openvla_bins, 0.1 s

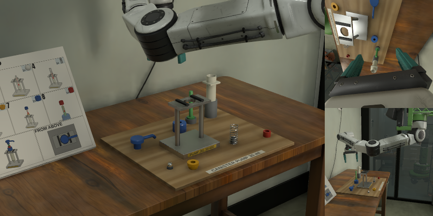R 10 -146 1528, 10 92 38, -83 -13 54, 94. Base. Camera 663, -1 -93 -37

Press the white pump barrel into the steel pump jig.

141 127 140 128 132 132 255 128 128 128
